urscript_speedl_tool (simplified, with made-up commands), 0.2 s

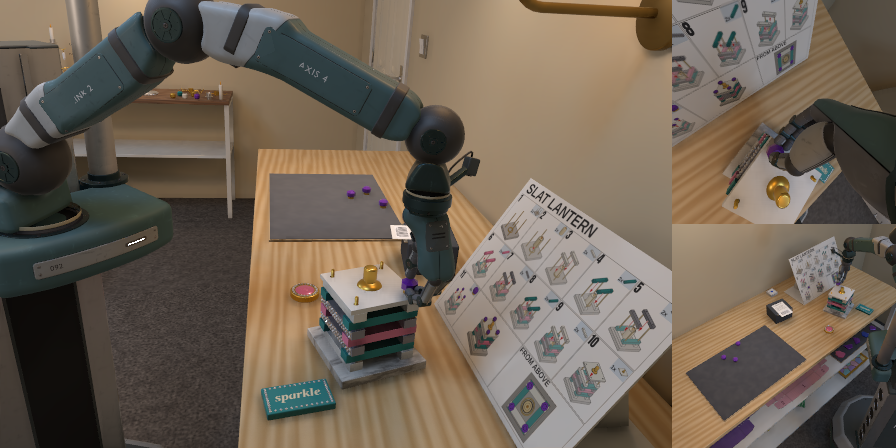R 138 387 703, -20 80 57, 28 60 -75, 13, tips 15 34 123, 21 60 125, 4 62 125. Base. Camera 545, 2 39 92, 100 -5 0

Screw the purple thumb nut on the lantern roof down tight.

speedl(in_tool([-0.013, -0.002, 0.000, 0.03, 1.24, 1.67]), a=5)
rq_move(255)
set_thumb([0.000, 0.000, 0.000])
set_index([0.000, 0.000, 0.000])
set_middle([0.000, 0.000, 0.000])
set_base([0.000, 0.000, 0.00])
